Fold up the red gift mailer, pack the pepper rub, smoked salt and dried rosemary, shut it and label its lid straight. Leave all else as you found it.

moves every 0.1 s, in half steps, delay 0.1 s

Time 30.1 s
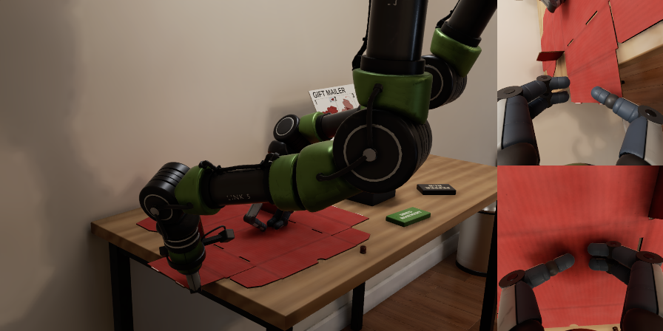C517 R510631554497600505575499566017t500484624i512518628m488518627e586537516 L469619492502550587516585450028t500524630i512478631m488478631e536545416

L439560540524512523500
L474544563
L496526573
L503512571499500502500
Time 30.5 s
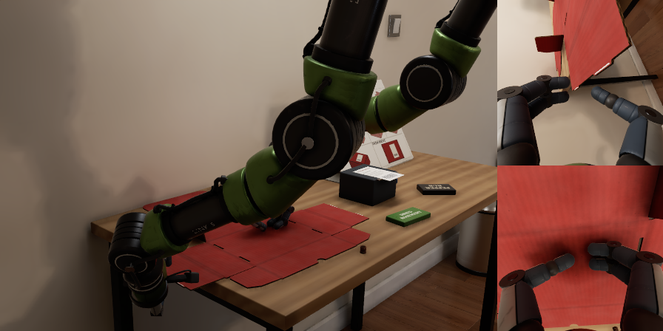C517 R510631554498600505575498566017t500484624i512518628m488519627e586537516 L456629497505534594499594466028t500524630i512478631m488478631e518542424

L506504568
L504502550
hold
L502500511
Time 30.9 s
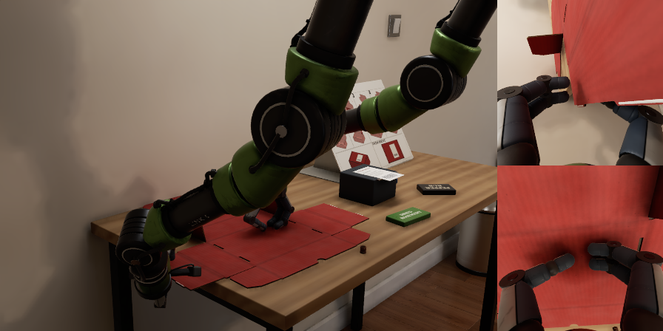C517 R510631554498600505575499566017t500484624i512518628m488518627e586537516 L457630508505534594498594466028t500524630i512478631m488478631e513540429

hold
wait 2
L500500500
Lt500497500i500503500m500503500
R505516498 Lt500495500i500505500m500505500
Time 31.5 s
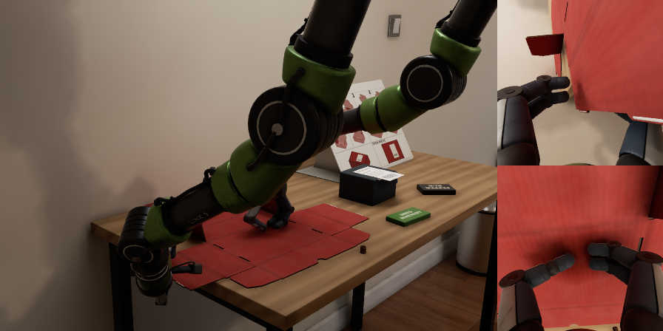C517 R510631554498600505575499566017t500484624i512518628m488518627e586537516 L457630509505534594498594466028t500524630i512478631m488478631e513540430

R505512498 Lt500495500i500505500m500505500
R505510498 Lt500495500i500505500m500505500
R505508498 Lt500495500i500505500m500505500
R505506498 Lt500495500i500505500m500505500
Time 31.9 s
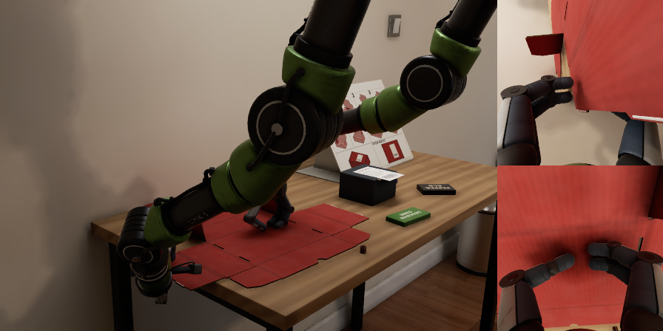C517 R510631554498600505575499566017t500484625i512518628m488518627e586537516 L457630509505534594498594466018t500518630i512483631m488483631e513540430

R505502498 Lt500495500i500505500m500505500
R506498496 Lt500495500i500505500m500505500
R506492496t500494504 Lt500495500i500505500m500505500
R506486496m500502502 Lt500495500i500505500m500505500
